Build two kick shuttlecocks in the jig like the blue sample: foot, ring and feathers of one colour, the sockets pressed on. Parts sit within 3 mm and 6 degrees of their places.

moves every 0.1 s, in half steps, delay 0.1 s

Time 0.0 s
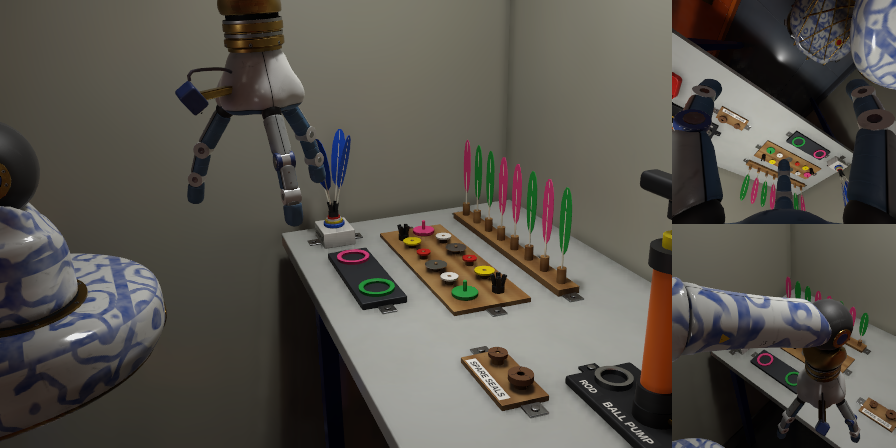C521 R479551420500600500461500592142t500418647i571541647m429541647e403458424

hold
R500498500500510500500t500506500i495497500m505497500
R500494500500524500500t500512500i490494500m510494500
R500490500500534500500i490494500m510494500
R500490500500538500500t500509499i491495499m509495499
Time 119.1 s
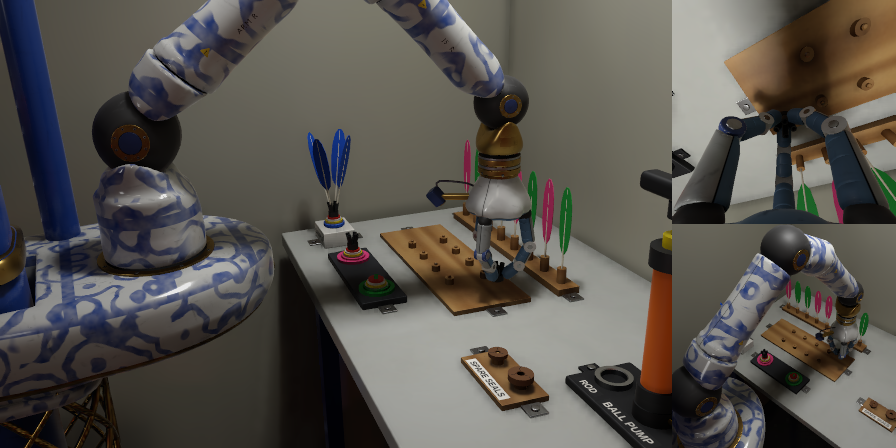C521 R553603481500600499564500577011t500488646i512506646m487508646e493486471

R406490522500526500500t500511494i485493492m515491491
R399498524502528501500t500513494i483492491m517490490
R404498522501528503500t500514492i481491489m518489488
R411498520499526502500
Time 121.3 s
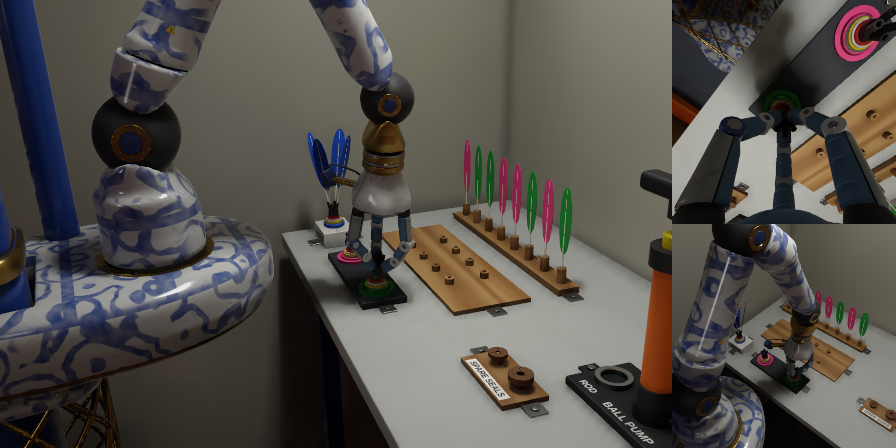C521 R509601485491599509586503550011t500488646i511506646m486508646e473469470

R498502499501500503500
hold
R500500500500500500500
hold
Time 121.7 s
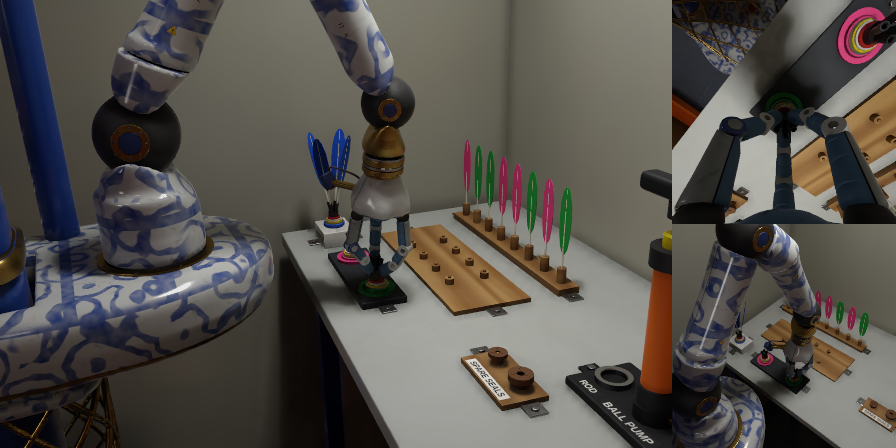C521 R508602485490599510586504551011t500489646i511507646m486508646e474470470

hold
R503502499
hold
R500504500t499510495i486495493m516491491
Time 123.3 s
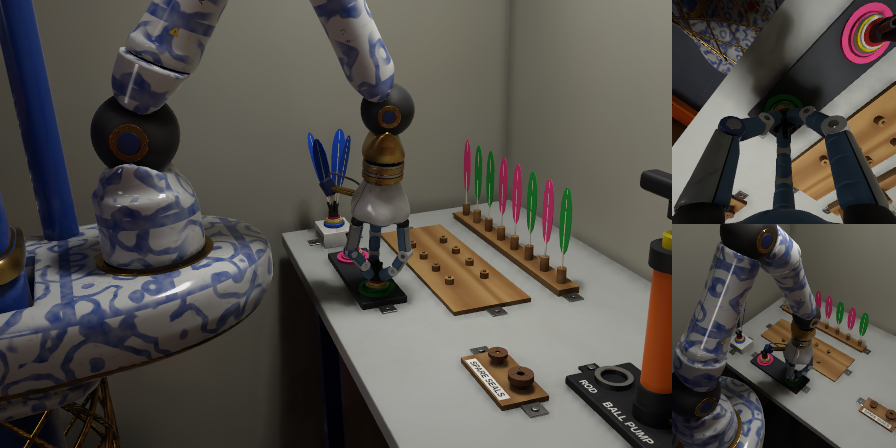C521 R508604485490599510586504551010t500489645i512505645m487507645e476471470

R502508501
hold
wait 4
Rt500507497i490496496m509495496
Rt500499500i499500500m501500500
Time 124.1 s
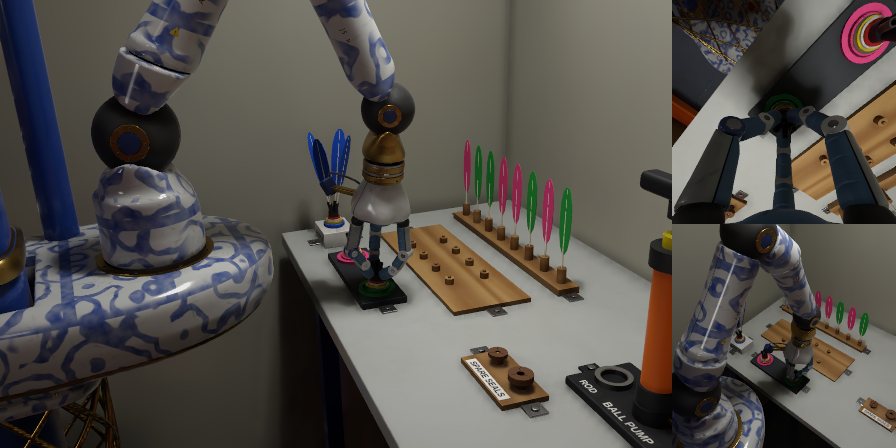C521 R508604485490599510586504551010t500488646i512505646m487507645e476471470

Ri501500500m499500500
Rt500499500i501501500m499501500
R500508500t500499500i501501500m498501500
Rt500498500i502502500
Rt500491500i506505500m493505500
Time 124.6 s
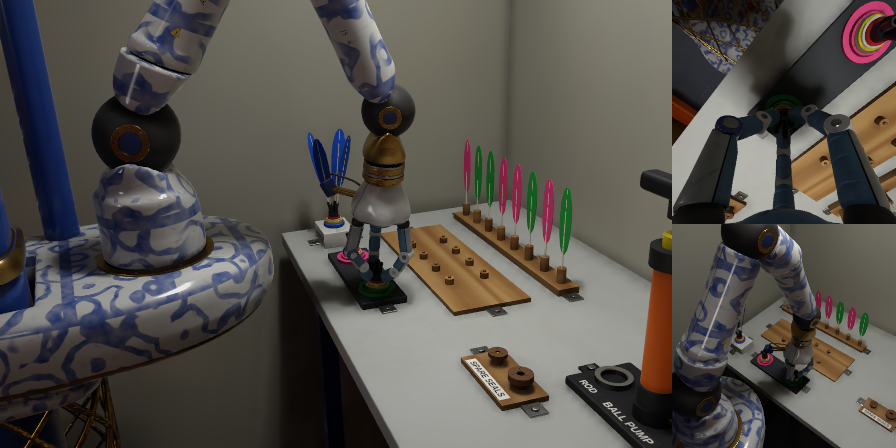C521 R508605485490599509586504551016t500485646i515506646m484508646e476471470

Rt500489500i507507501
Rt500491500i506506501m495503501
Rt500497500i502503501m499501501
R500496500
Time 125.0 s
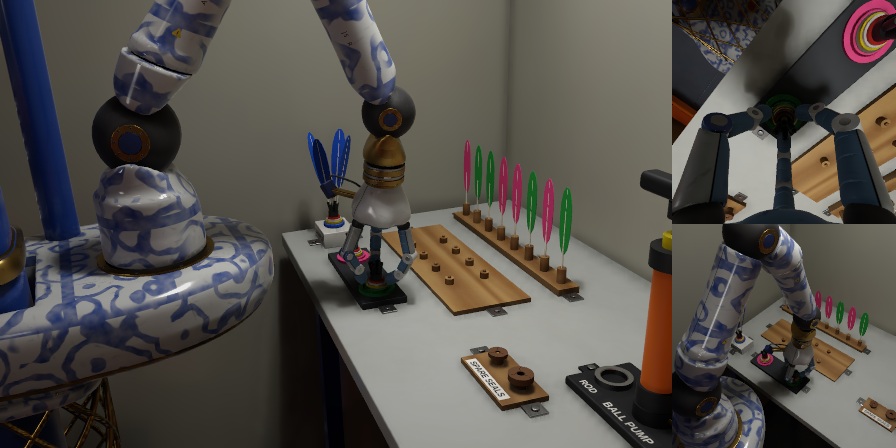C521 R508605485490599509586504551033t500475646i521512646m478512646e477472470

R500488500
R500476500
R500462500
R502458501
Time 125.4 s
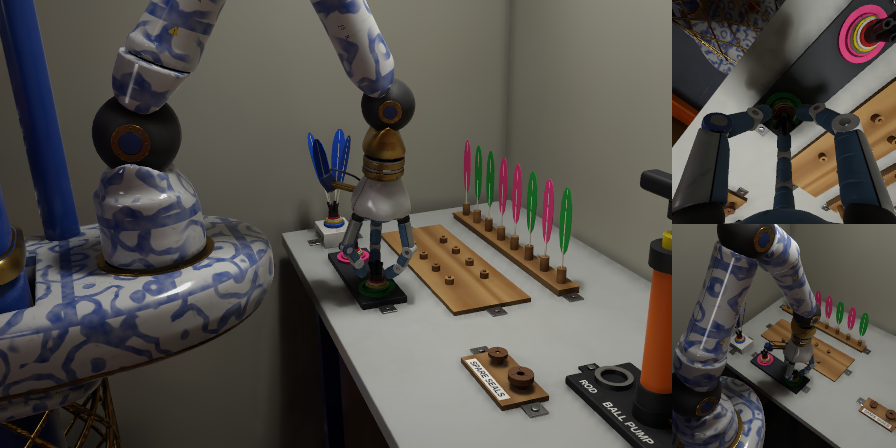C521 R508602485490599509586504551032t500476646i521512647m479512647e475470470

R502468501
R502480501
R502490501
R500496500
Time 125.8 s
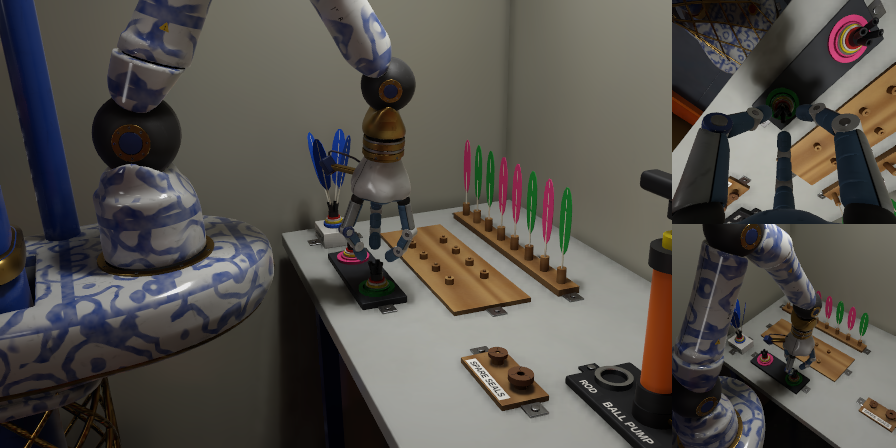C521 R509596485490599509586504551032t500476646i521512647m479512647e469467469

hold
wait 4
R500500500499498497500
R499502502497496497500
R499502502496492494500
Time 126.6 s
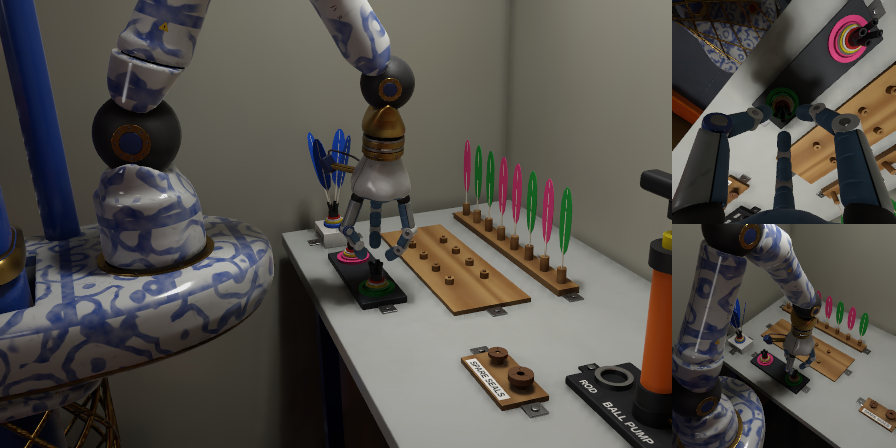C521 R509596485491599509586503551032t500476646i521512647m479512647e468467470

R499504502494490493500
R498504499492490493500
R498504499492492493500
R499506502493492491500
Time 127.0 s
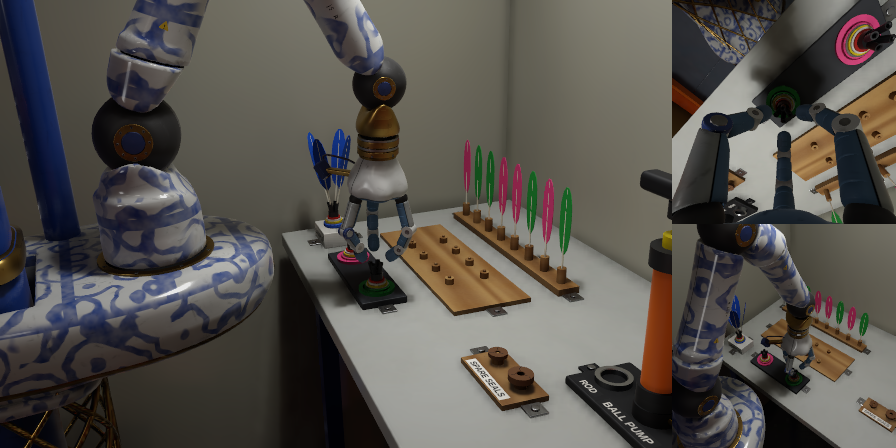C521 R509596485495600504582502557032t500476646i521512647m479512647e467467471

R499510502495492492500
R498520499495494496500
R498528499
R500528500
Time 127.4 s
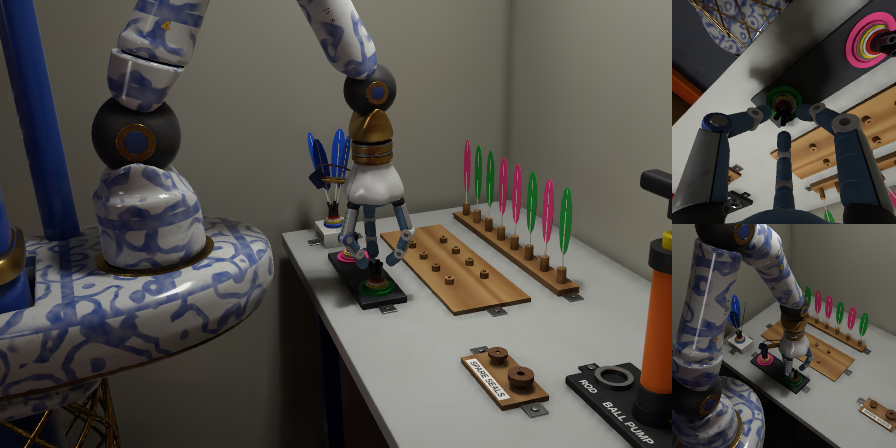C521 R508600485499600500579500561032t500476646i521512647m479512647e467467474

R500522500
R500514500501500498500
R500508500
hold
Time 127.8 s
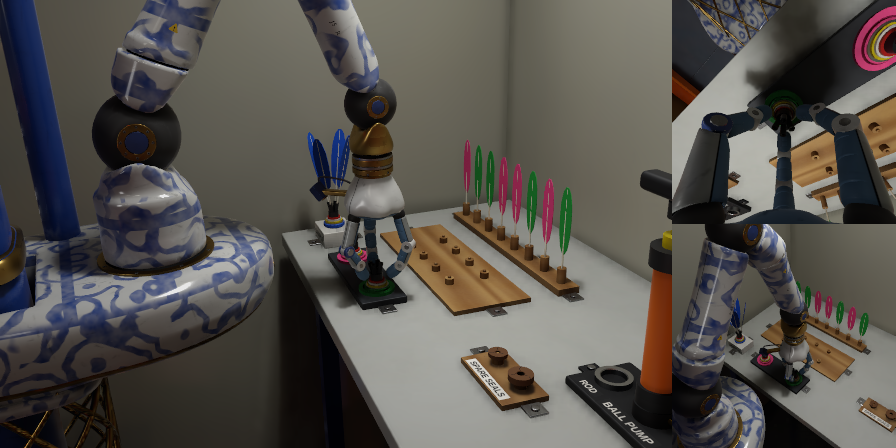C521 R509604485500600500579500561032t500476646i521512647m479512647e471469475

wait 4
Rt500504500i495497500m504497500
hold
Rm504497500
Rt500504501i495497500m505497500
